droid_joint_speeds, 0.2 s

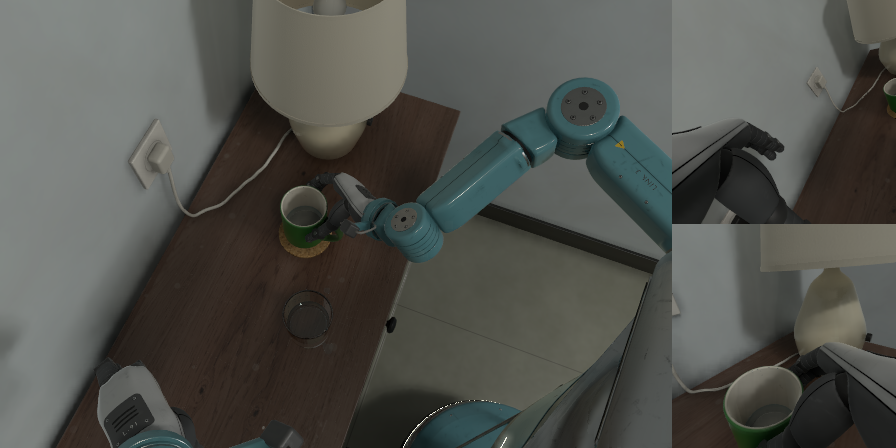R joints 104 17 -110 101 -150 72 -19, 627 1 86, 46 54 -71, 76 -65 -1, 69, tips 15 0 124, 21 85 125, 4 83 125. L joints 150 70 -89 109 97 -99 40, 446 346 381, 0 0 -100, -100 0 0, 96, tips 15 12 123, 21 -106 124, 4 -106 125. Torso joints 209. Camera 298 276 957, 29 -30 -91, -69 -73 2

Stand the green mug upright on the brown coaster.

[-0.08, -0.01, -0.04, -0.03, -0.10, -0.02, 0.05, 0.43, 0.000, 0.000, 0.000, 0.000, 0.000, 0.000, 0.000, 0.000, 0.000, 0.00, 0.00, 0.00, 0.00, 0.00, 0.00, 0.00, 0.00, 0.000, 0.000, 0.000, 0.000, 0.000, 0.000, 0.000, 0.000, 0.000, 0.000]
